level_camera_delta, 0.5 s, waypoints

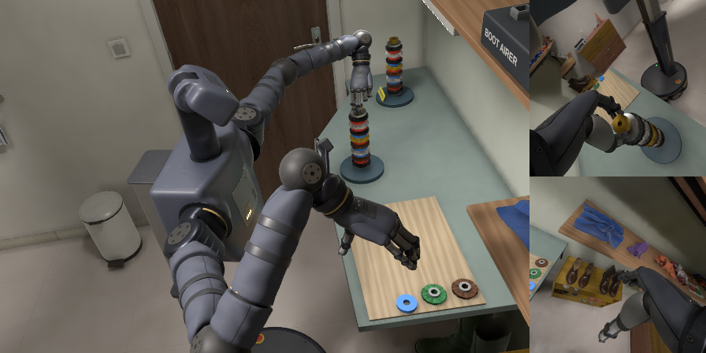R 79 676 590, 0 100 0, 98 0 -22, 96, tips 15 -12 123, 21 106 124, 4 106 125, -13 107 122, -28 104 102. L 164 958 1520, 0 100 -1, 23 1 97, 30, tips 16 -24 124, 24 -69 125, 7 -68 125, -10 -43 56, -22 -42 51. Camera 1256, -11 62 77, 98 18 0

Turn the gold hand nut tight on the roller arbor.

R500501499 L499500500501496501505t500503500i500497500m500497500r500500500l501501501
